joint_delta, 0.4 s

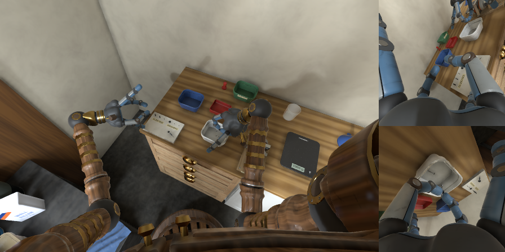R joints 41 -6 -21 121 24 -104 -61, 533 -270 97, 30 34 -89, 59 67 45, 5, tips 0 -12 163, 134 0 166, 0 13 164, -134 0 167. L joints 0 13 14 84 78 -97 6, 667 74 196, 14 -98 -16, -99 -14 0, 24, tips 0 22 179, 146 0 158, 0 -21 179, -146 0 158. Torso joints 579. Base. Head -13 58. Camera 102 -15 911, 51 -12 -85, -22 -98 0

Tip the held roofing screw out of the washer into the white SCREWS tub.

R446552452476374430567495t500502498i500500500m500496497r500500500 L500499500501500500500499t500500500i500500500m500500500r500500500 B500500500 E500500
